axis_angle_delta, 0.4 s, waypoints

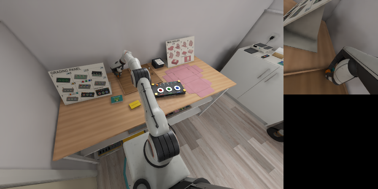R 895 39 33, 11 -4 -99, 61 79 4, 2, tips 21 49 177, 22 84 178, 9 62 98, -14 57 88, -30 57 79. Base. Camera 13 126 731, 57 -25 -78, -40 -92 0

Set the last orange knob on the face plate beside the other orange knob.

position: -0.1 -0.1 1.0; rotation: 0.48 -0.36 -0.80 0.6; gripper: 0.0; thumb: 0.1 0.7 -0.2; index: 0.1 -0.7 -0.2; middle: 0.0 0.1 -0.6; ring: 0.0 0.1 -0.5; little: 0.0 0.1 -0.4
base: 0.0 0.0 0.0
